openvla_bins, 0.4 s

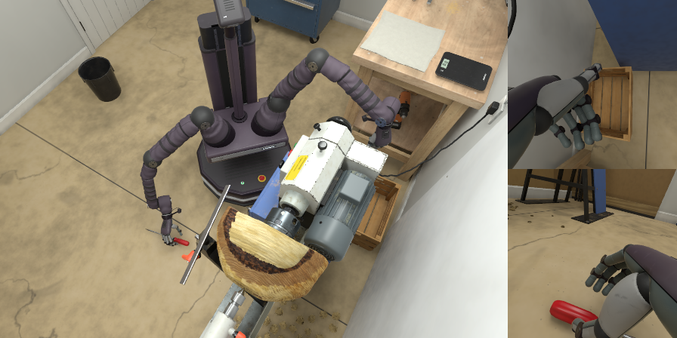R -465 429 2045, 41 69 59, -34 72 -61, 50, tips 15 9 140, 22 74 141, 4 74 140, -12 75 136, -28 78 121. L 567 -138 1616, -2 4 100, -16 -99 4, 0, tips 71 -109 89, 19 -32 123, 5 -34 124, -10 -33 119, -27 -42 114. Camera 2053, -3 -48 -88

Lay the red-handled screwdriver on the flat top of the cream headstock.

130 135 140 128 128 128 112 128 128 128 128 128 128 128 128 128 128 128 128 128 128 128 128 128 128 128 128 128 0 128 128 128 128 128 128 128 128 128 128 128 128 128 128 128
